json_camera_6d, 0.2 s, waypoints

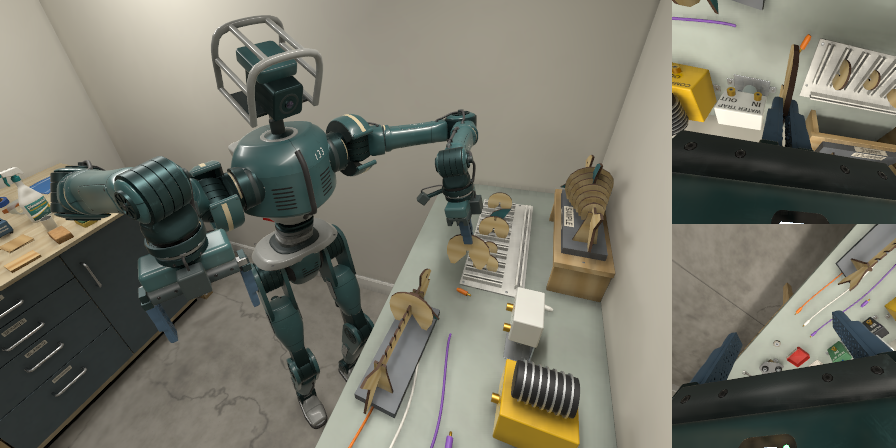R -178 131 509, 12 81 58, 89 -35 31, 110. L 332 35 874, 34 83 45, 47 -56 68, 5. Base. Camera 811, -12 -81 -58
{"right": {"position": [-0.178, 0.131, 0.509], "rotation": [-0.448, -0.475, 0.757, 0.886, -0.347, 0.307], "gripper": 0.110}, "left": {"position": [0.332, 0.035, 0.874], "rotation": [-0.813, 0.022, 0.582, 0.472, -0.561, 0.680], "gripper": 0.005}, "base": [0.000, 0.000, 0.000]}

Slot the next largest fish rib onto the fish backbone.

{"right": {"position": [-0.178, 0.131, 0.509], "rotation": [-0.460, -0.471, 0.753, 0.880, -0.353, 0.317], "gripper": 0.110}, "left": {"position": [0.235, 0.045, 0.795], "rotation": [-0.828, 0.038, 0.560, 0.447, -0.560, 0.698], "gripper": 0.000}, "base": [0.000, 0.000, 0.000]}
